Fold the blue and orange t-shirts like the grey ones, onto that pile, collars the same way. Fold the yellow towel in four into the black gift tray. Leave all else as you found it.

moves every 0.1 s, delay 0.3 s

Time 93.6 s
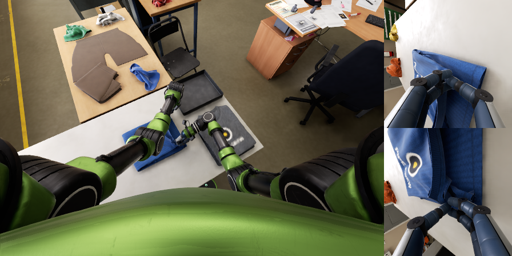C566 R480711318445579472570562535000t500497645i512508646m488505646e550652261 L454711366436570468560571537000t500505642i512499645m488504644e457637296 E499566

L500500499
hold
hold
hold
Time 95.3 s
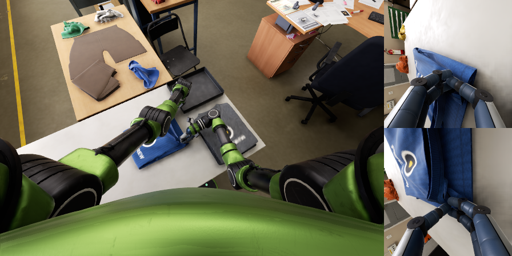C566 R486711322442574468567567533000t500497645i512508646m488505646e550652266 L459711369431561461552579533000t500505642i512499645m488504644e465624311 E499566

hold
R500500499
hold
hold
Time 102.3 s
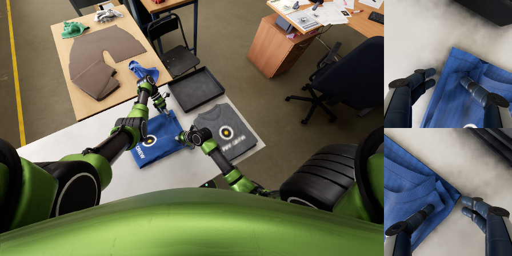C566 R489713317490599504593510465050t500466645i512533646m488533646e562653239 L454714371509599492571489430046t500532645i512469647m488469647e441632306 E499566

hold
L500500499
R500501499 L501502499
R500502499 L501503499
R500503499 L501504499
R500503499 L500504498
Rt500501500 L501504498
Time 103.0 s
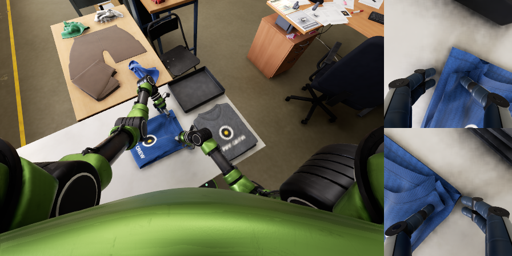C566 R489714318490599504593511465050t500466645i512533646m488533646e561653239 L454714371509599493571489430046t500532645i512469647m488469647e441632306 E499566

Rt500501500
R500502500t500501501 L501503498
Lt500499500
hold
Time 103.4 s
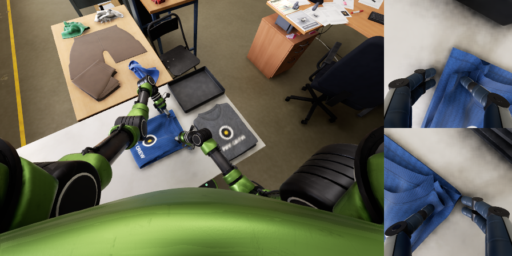C566 R489715318490599504593511465050t500465645i512533646m488533646e561653239 L454715372508599493571489430046t500533645i512469646m488470646e441631307 E499566

R501502499 Lm500499500
Lm500498500
Lm500498501
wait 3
R500502499t500506499i500495500m500496500 Lt500495500i500504500m500504500
L501502497
R499502500m500496500 L502502496t500495500i500505500m500504500
R498502500t500505500i500495500m500496500 L502502495t500495500i500505500m500504500
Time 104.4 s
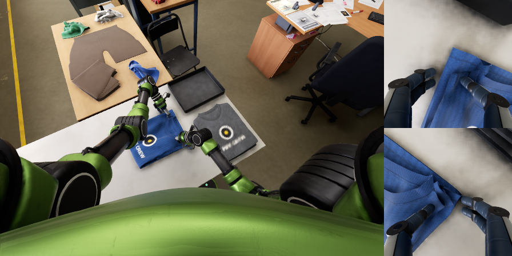C566 R489715318490599504593511465049t500466646i512533646m488533646e561653240 L454715372508599493571489430046t500532645i512469646m488469646e441631307 E499566

R498502500m500496500 L502502495t500495500i500504500m500504500
R498503500t500504500i500496500m500496500 L502502495t500495500i500504500m500504500
R498503500t500505500i500496500m500496500 L502502496t500495500i500504500m500504500
R498503500i500496500m500496500 L502502496t500495500i500504500m500504500
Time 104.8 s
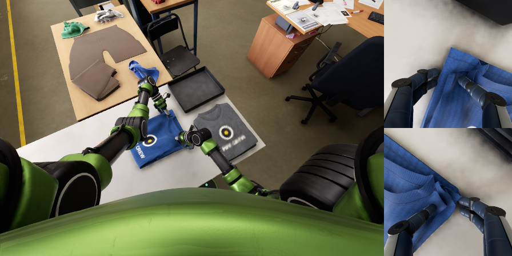C566 R488715318489599504593511465039t500471645i512526646m488527646e561653240 L455715371508599493571489430035t500527645i512475646m488474646e442632306 E499566

R497503500t500504500i500496500m500496500 L502502496t500495500i500504500m500504500
R497503500t500504500i500496500m500496500 L502502496t500495500i500504500m500504500
R498503500t500504500i500496500m500496500 L502503496t500495500i500504500m500504500
R498503500t500504500i500496500m500496500 L502503496t500495500i500504500m500504500
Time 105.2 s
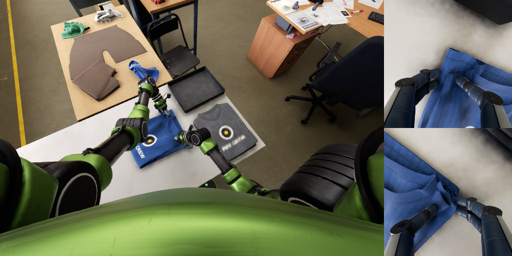C566 R487715319489599504593512465032t500474645i512523646m488523646e561653241 L455715370509599492571488430027t500523645i512479646m488478646e442633306 E499566

R498503500i500495500m500496500 L502503495t500501500i500505500m500504500
R497503500t500504500m500496500 Li500505500m500505500
R497503500i500495500m500496500 L502503495i500505500m500505500
R497503500t500503501i500495500m500496500 Li500505500m500505500
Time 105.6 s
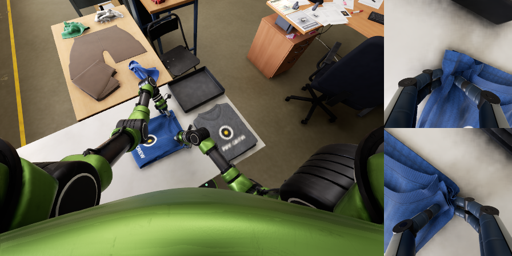C566 R486715319489599504593512465024t500478645i512519646m488519646e560653241 L456715370509599492571488430020t500519645i512483647m488481647e442633305 E499566

R498503500t500503501i500495500m500496500 L502502495i500505500m500505500
Rt500503501i500495500m500496500 L502503496i500505500m500506500
R500503499t500503501i500494500m500495500 Li500506500m500506500
Rt500504500i500494499m500495500 Li500506500m500506500
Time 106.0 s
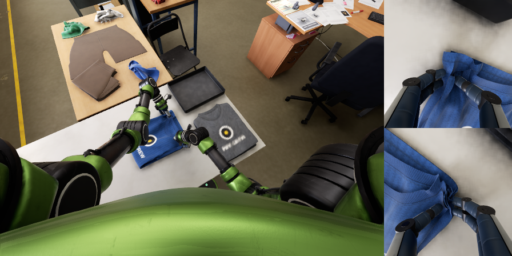C566 R485714320490599504593511465015t500482645i512514647m488515646e560653242 L457715369509599493571489430016t500520645i512488647m488485647e442634304 E499566

Rt500499500i500493499m500495500 Li500507499m500507499
Ri500493499m500495500 Li500507499m500507499
R501503499i500493499m500495500 Li500507499m500507499
Ri500493499m500494500 Lt500501501m500507499
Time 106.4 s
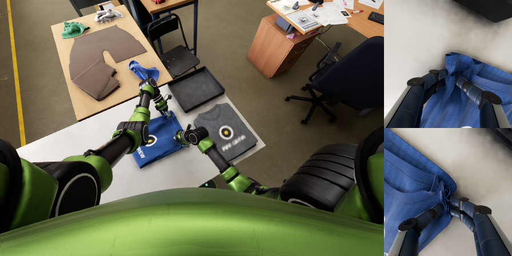C566 R485714320489599504593511465009t500484646i512511647m488510647e559654243 L457715369509599493571489430012t500520645i512493648m488490648e442635303 E499566

Rt500499500i500493499m500494499 Lt500499500i500504498m500504498
Ri500493499m500494499 Lt500486495i500513493m500512493
Rt500509497i500491496m500493497 Lt500475489i500521488m500520489
Rt500521491i500483490m500486492 Lt500470485i500524485m500524486
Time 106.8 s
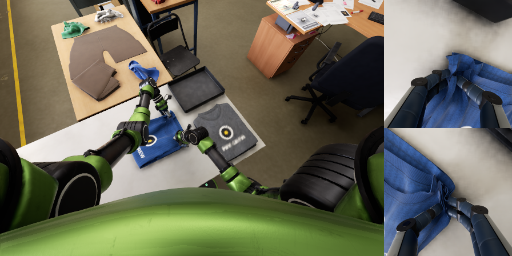C566 R485714320490599504593511465007t500482645i512507648m488505647e559653243 L457715369509599492571489430009t500522645i512497648m488494648e442635303 E499566

Rt500530484i500476485m500479487
Rt500529484
Rt500527486 Lm500521488
hold
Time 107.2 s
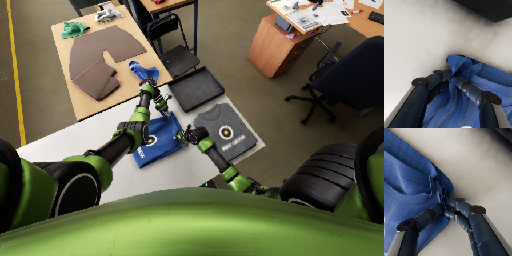C566 R485714320490599504593511465000t500484644i512504647m488500645e559653243 L457715368509599492571488430002t500518644i512500646m488498645e442635303 E499566

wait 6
R500500499 L500500498
R500495499e499494501 L500495498e500494500
R500487499e499486501 L500487498e500486500
R500478499e499478501 L500478499e500477501
R500470499e499474501 L501470499e500474500
R500467499e500473501 L501467498e500473499
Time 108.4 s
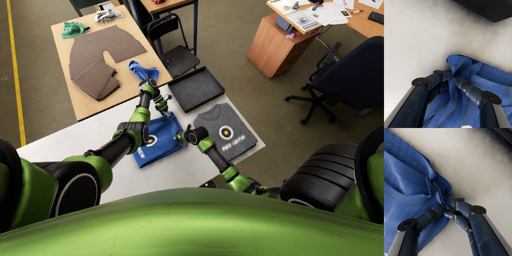C566 R485714319490599504593511465000t500487643i512504647m488498644e559654242 L457715368509599492571489430002t500518644i512500646m488498645e442636302 E499566

R500468499e499473501 L501468498e500473500
R500471499e499473501 L501471499e500472501
R500473499e499473501 L500472500e500472502
R501473499e499473501 L500473500e500472502
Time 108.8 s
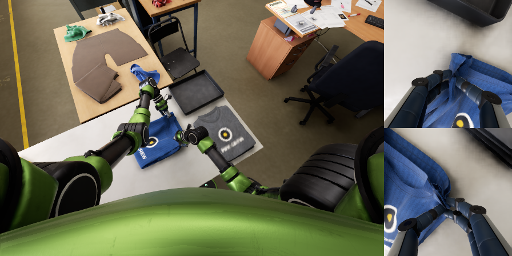C566 R485713319490599504593510465000t500487643i512504647m488498644e559655242 L457714368508599493571489430002t500518644i512500646m488499645e443637301 E499566

R501473499e499473501 L500473499e500472502
R501472499e499473501 L500472499e500472502
R500473499e499473501 L500472498e500472502
R500473499e499473501 L500472499e500472502
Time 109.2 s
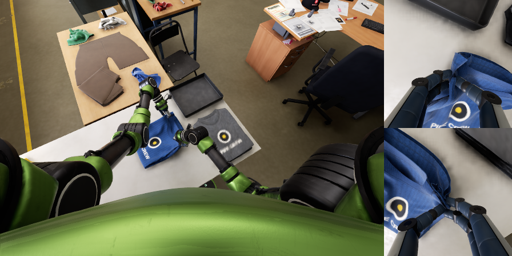C566 R485713319490599504593510465000t500487643i512504647m488498644e559655242 L457714368508599493571489430002t500518644i512500646m488499645e443637301 E499566

R500474499e499473501 L501473499e500472502
R500476499e499473501 L501476499e500471503
R500481499e499475501 L501481499e500471505
Re499483501 L500488499e500479505
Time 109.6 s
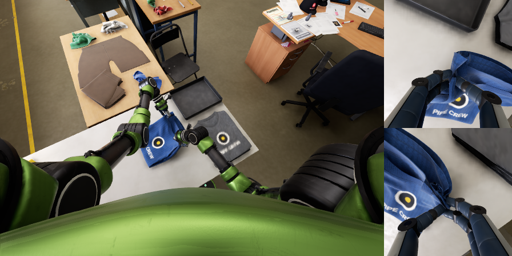C566 R485713319490599504593510465000t500487643i512504647m488498644e560655242 L457714368508599493571489430002t500518644i512500646m488499645e443637301 E499566

R501495499
hold
hold
hold
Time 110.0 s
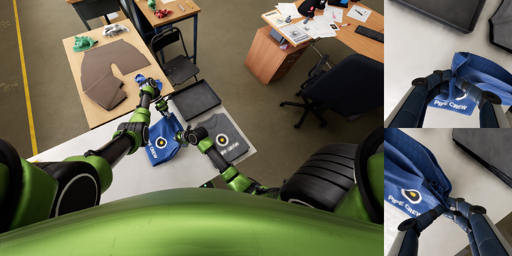C566 R485715319490599504593510465000t500487643i512504647m488498644e559654242 L457716368508599493571489430002t500518644i512500646m488498645e443636302 E499566

hold
hold
R500499499
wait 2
R500499499 L500498498501500500500
R499496497501500497500 L500495498506500499500
R497492496503500494500 L499490496511501498500
R496488495505500492500 L498486494515501496500
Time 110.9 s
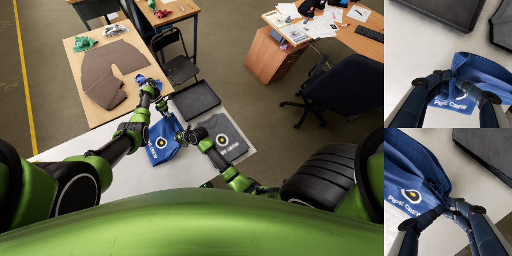C566 R485715319490599504593510465000t500487643i512504647m488498644e559653242 L457716368508599493571489430002t500518644i512500646m488498645e443635302 E499566

R495485494506500490500 L496483492516500494500
R496482494506499489500 L494482492516500492500
R496481495507498488500 L494481492515500491500
R497480496507498488500 L494480492515500491500
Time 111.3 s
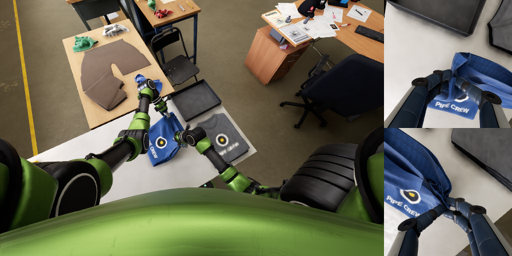C566 R485713318496600506593506465000t500487643i512504647m488498644e559653242 L457714367510599502570494429002t500518643i512500646m488498645e442640294 E499566

R498479496507497488500 L494479491515500490500
R500478495507497488500 L494477491515500490500
R501476494508496487500 L494476490514500489500
R502474495508495487500i500476486 L494474490514499488500
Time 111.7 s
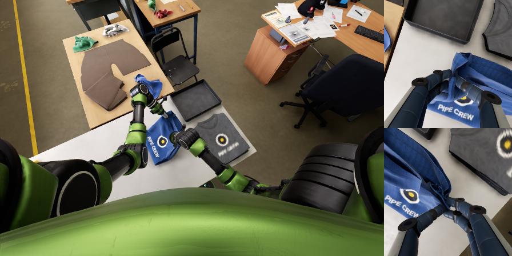C566 R483707318508599514594497467000t500488643i512504647m488498644e559654245 L455708366520596520570500428002t500518643i512500646m488498645e441647282 E499566

R503472495508494487500 L495472489513499488500
R506469497509493487500 L496470489512498488500
R509468497509492488500 L496468488511496487500
R512467499509491489500 L496467487510494487500
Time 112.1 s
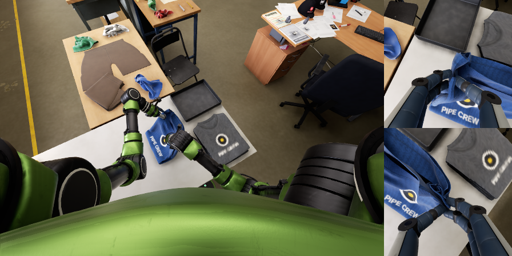C566 R484700316521595523594486470000t500488643i512504647m488498644e557654246 L453700363531588535570503429002t500518643i512500646m488498646e440650271 E499566

R514467500508489490500 L497466486509493487500
R516467501508487490500 L498467485508491487500
R518468502508486491500 L498468484507490487500
R519469503507485493500 L499469482505488488500
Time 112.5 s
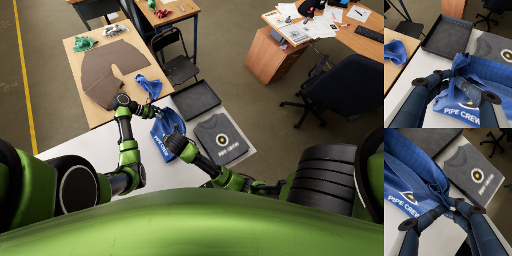C566 R486689316531588535594476476000t500488642i512504647m488498644e557654247 L452689360542577548574502433002t500518643i512500646m488498646e440652262 E499566

R520469504506485495500 L500470482503487489500
R522471505504484496500 L501471481500486491500
R523473506504483497500 L503473481499485492500
R524475508503483498500 L505475480497484493500
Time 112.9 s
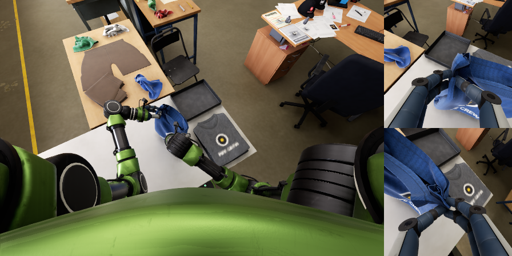C566 R492678317534581548594468489000t500489642i512504647m488498644e560654246 L451679356546567559581496441002t500518643i512500646m488498646e442653253 E499566

R524477509502483499500 L507476480497483493500
R524478510502484499500 L509478480496483494500t500474487
R524480510502484499500 L511479481496484494500
R524482511502484499500 L512481481495484495500
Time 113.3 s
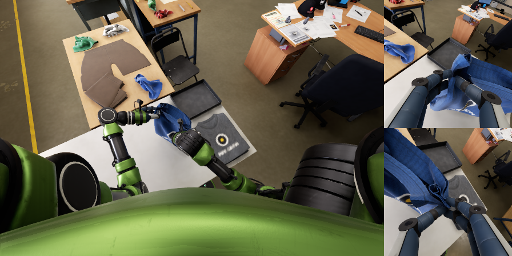C566 R499669320526578557593464505000t500489642i512504647m488497644e565653241 L451669350541563566589488456002t500517643i512500646m488498646e446654243 E499566

R523483511501484499500 L512483481495484495500
R522486511501484500500 L513487481494484496500
R522489511501484500500 L514490482493484496500
R523492512500484500500 L517492482494484497500
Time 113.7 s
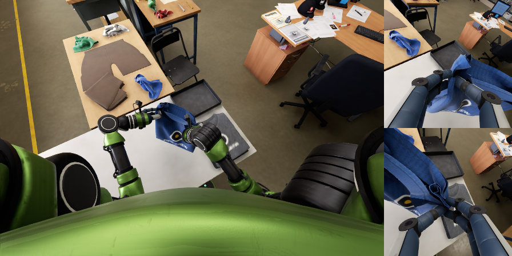C566 R506663324516577562590463522000t500489642i512504647m488497644e566652237 L454663344532564570595480474001t500517643i512500646m488498646e450653232 E499566

R523494513500484500500 L519494481496484497500
R524495514500483500500 L522495480498483498500
R524495514501484500500 L522496481500483499500
R518497510501488500500 L516496486501488500500
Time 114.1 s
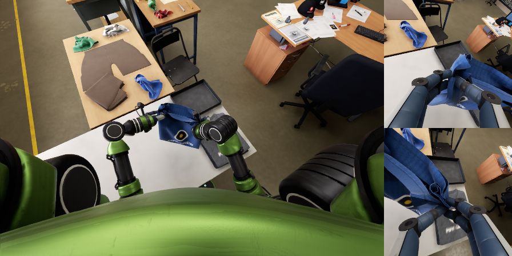C566 R514659328504576565585463538000t500489642i512504647m488497644e563652233 L458659338522568570597475494001t500517643i512500646m488498646e452650221 E499566

hold
hold
hold
L500500499
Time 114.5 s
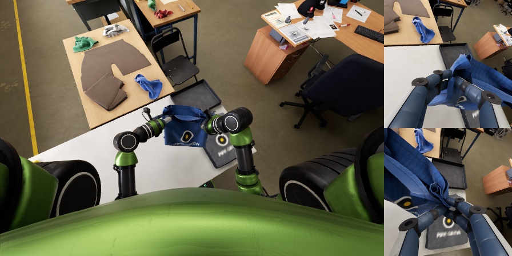C566 R521658333491576565576463554000t500489642i512504647m488497644e558653235 L465658333509569572596474513001t500517643i512500646m488498646e445645206 E499566

hold
R501499499
hold
B499496502
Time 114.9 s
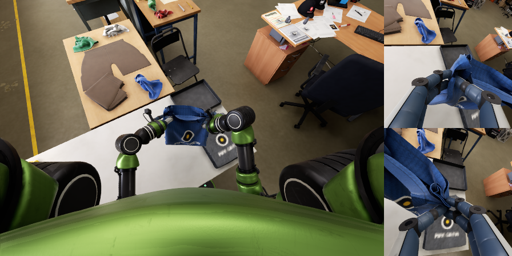C566 R522658333491576564575463554000t500489642i512504647m488497644e558653235 L466658332509569572595474514001t500517643i512500646m488498646e445645206 E499566

B497489507
L502499499 B494481512
B491473517
B489464522
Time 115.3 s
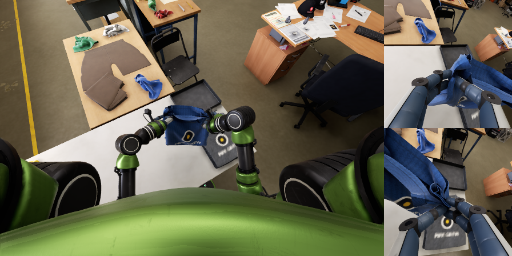C566 R522658333491576564575463554000t500489642i512504647m488497644e559653235 L466658332509569572595473514001t500517643i512500646m488498646e445644206 E499566

R504499497 Lm500522487 B488457527
B486451531
B484446534
B483442536
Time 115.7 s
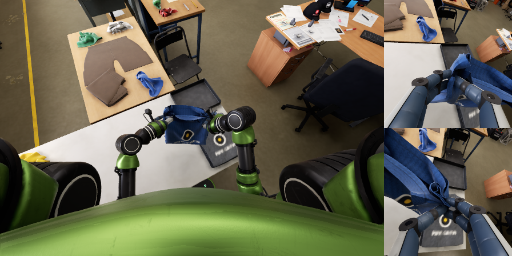C566 R523657333491576564575463554000t500489642i512504647m488497644e562653235 L466658332509569572595473514001t500517643i512500646m488498646e449644204 E499566

B483438539
B482435541
B481433542
B481433542
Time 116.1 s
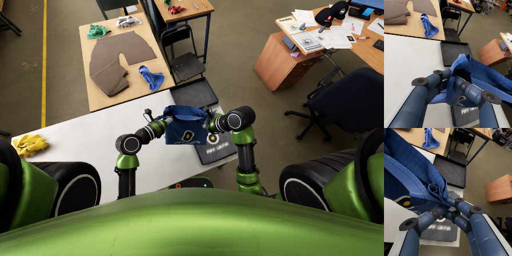C566 R522657333491576564575463554000t500490642i512504647m488494642e562653235 L466658332509569572595473514001t500516643i512500646m488498646e449645204 E499566

B482434541
B482436540
B483439538
B484443536
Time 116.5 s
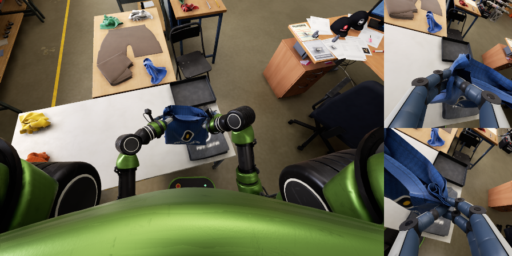C566 R522657334491576565575463554000t500490642i512504647m488494642e558653236 L466658332509569572595473514001t500516643i512500646m488498646e445645206 E499566

B485448533
B486453529
B488460525
B490467521
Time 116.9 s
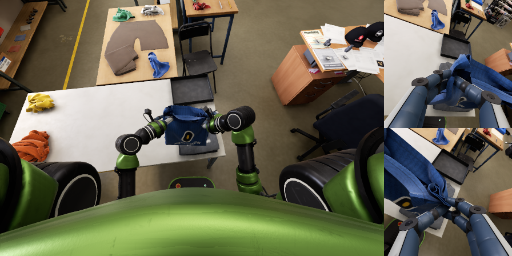C566 R521657334491576565576463554000t500490642i512504647m488494642e557653236 L465657332509569572595474514001t500516643i512500646m488498646e444645206 E499566

B493475516
B495483511
B497492505
hold
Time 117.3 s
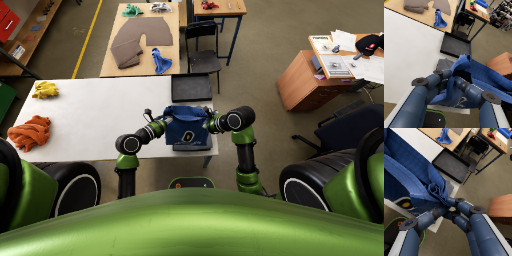C566 R521657334491576565576463554000t500490642i512504647m488494642e558653236 L465657332509569572596474514000t500516643i512500646m488498646e445645206 E499566

hold
hold
hold
hold
